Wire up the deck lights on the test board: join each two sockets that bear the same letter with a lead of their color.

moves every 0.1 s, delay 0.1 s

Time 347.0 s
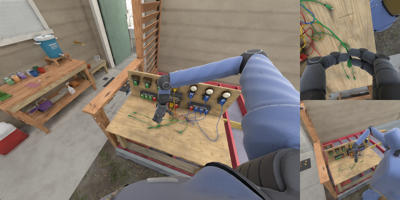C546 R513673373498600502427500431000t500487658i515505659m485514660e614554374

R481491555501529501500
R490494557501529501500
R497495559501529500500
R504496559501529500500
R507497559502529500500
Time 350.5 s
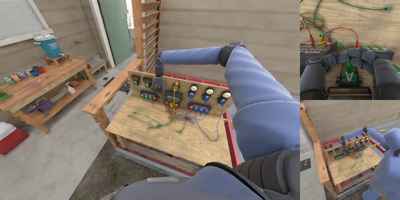C546 R517670446502600506407500537001t500486659i515505659m485514661e598548381

R502498507t500510494i500494496m500489495
R503498507t500511493i500493495m500488494
R503498508t500513492i500492495m500487493
R502498508
R502498507
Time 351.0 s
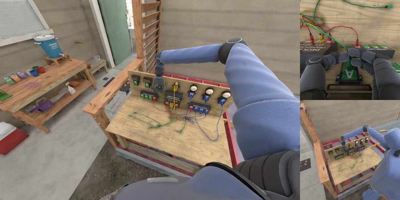C545 R517670448502600506407500537000t500486658i515504659m485513660e597546382

R499498499
hold
hold
hold
hold
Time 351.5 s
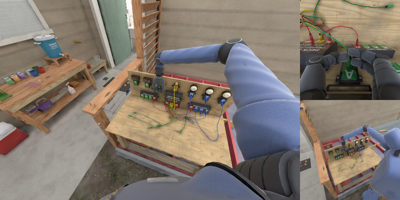C546 R517670447502600506407500537000t500487658i515504659m485513660e597546381

hold
R499498498
hold
hold
hold
Ri500493495
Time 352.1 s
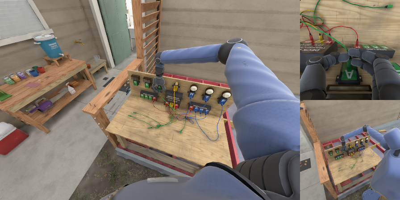C546 R517670447502600506407500537000t500487658i515504659m485513660e597546381

R500497499t500506496i500501498m500494497
Rt500495500i500512500m500504499
Rt500489502i500517501m500509500
R499497498t500488502i500517502m500509500
Rt500491500i500510501
Rt500497499m500503500
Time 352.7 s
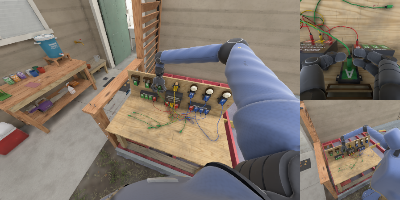C546 R517670447502600506407500537025t500475659i515522660m485522660e597546381

Rt500500499
hold
Rt500501500
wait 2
R498494495500499500500
R495491490500498500500
R489488482500494500500
R483489475500490500500
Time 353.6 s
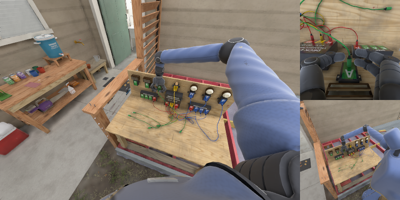C546 R515667443502600506406500533024t500476659i515523660m485523660e598544380

R473492469499482500500
R465497465499475500500e484495505
R458503467499472500500
R454508471499471500500
R451512478499470500500
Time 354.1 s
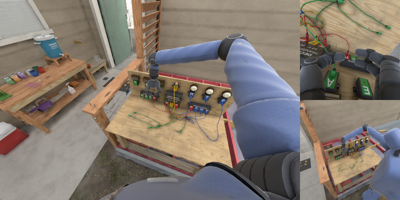C546 R496667428499600505401500489024t500476659i515523660m485523660e590542383

R451516484499470500500e457506511
R452520488499471499500e454506510
R452524491499471500500e453510509
R456530493499471500500
R460534496500470500500
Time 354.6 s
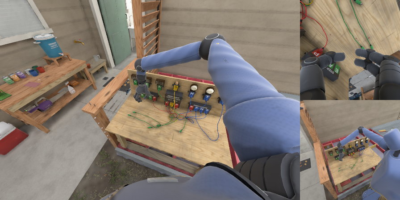C546 R474678422498600502418500443024t500476659i515523660m485523660e566546388

R467542497500470499500
R473544499500471500500
R479548499500472500500e464525499
R486548499501473500500e466524499
R491542499501478500500
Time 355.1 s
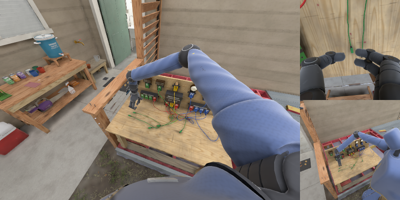C546 R458704421500600499464499407024t500476659i515523660m485523660e544558389

R495534499501484500500
R499524499501491500500
R500514499501496500500
R500506499
hold
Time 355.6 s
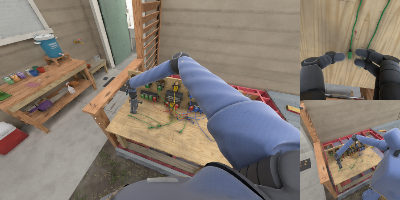C546 R457716421500600499480499402024t500476659i515523660m485523660e539565388

hold
hold
R499501498500501500500
R500505497500502500500
R500510497500503500500
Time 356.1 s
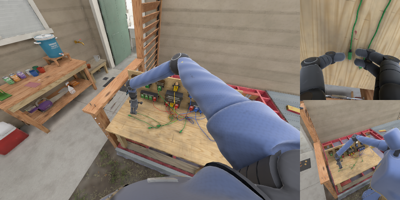C546 R457718421500600499478499402024t500476659i515523660m485523660e539566388

R500514497501503500500
R499516498501503500500
R499516498
R499512499500501500500
R500506499
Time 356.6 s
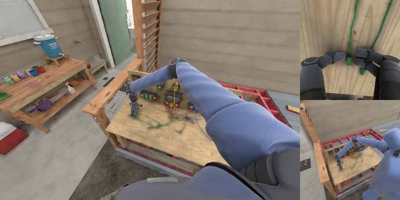C546 R457726420500600500474500403024t500476659i515523660m485523660e537573387

R500502499
hold
hold
Rt500504500i500496500m500496500
Rt500505500i500495500m500495500
Rm500495500
